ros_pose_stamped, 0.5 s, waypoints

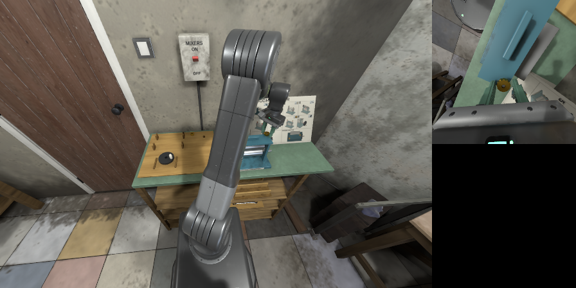R 472 -332 190, 0 0 -100, 83 56 0, 36. Base. Head -5 44. Camera -87 -9 684, 71 -7 -70, -9 -100 0
pose: {position: {x: 0.4718, y: -0.3322, z: 0.1901}, orientation: {x: 0.471, y: 0.882, z: -0.001, w: 0.003}}
gripper: {position: 0.0358}
base: {forward: 0.0000, left: 0.0000, turn_left: 0.000}
head: {pan: -0.092, tilt: 0.775}

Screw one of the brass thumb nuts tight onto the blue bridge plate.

pose: {position: {x: 0.4716, y: -0.3319, z: 0.1904}, orientation: {x: -0.031, y: 1.000, z: -0.004, w: 0.000}}
